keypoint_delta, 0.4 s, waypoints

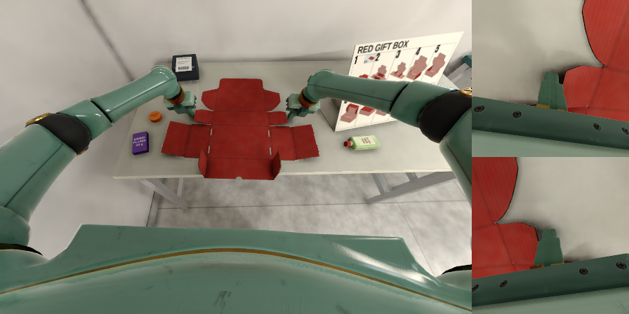R 239 515 485, -12 95 27, 99 14 -3, 0. L -199 515 499, 14 96 26, 99 -14 -3, 0. Base. Camera 536, 0 88 48, 100 0 0

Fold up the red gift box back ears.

R488481500475494500483499499 L514482497521493500522497500 B500500500
